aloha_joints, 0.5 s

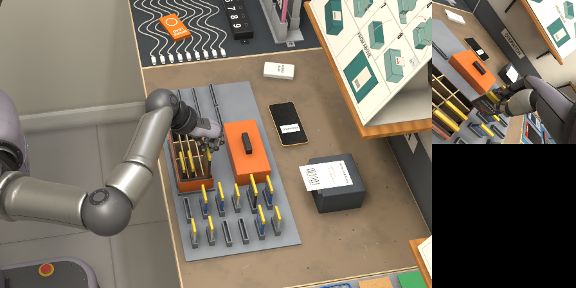R joints 111 39 79 108 69 74 -107, 537 -45 172, 4 0 -100, 100 0 4, 2, tips 12 31 105, 20 45 106, 5 46 106, -8 35 48. Torso joints 697. Base. Camera 309 -1100 1433, 15 64 -76, 98 -20 3
[1.937, 0.683, 1.381, 1.880, 1.197, 1.288, -1.864, 0.02, 0.012, 0.031, 0.105, 0.020, 0.045, 0.106, 0.005, 0.046, 0.106, -0.008, 0.035, 0.048, 0.697, 0.000, 0.000, 0.000]

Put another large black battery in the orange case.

[1.903, 0.593, 1.366, 1.923, 1.131, 1.312, -1.717, 0.01, 0.013, 0.042, 0.101, 0.018, 0.040, 0.104, 0.005, 0.041, 0.103, -0.008, 0.036, 0.047, 0.696, 0.000, 0.000, 0.000]
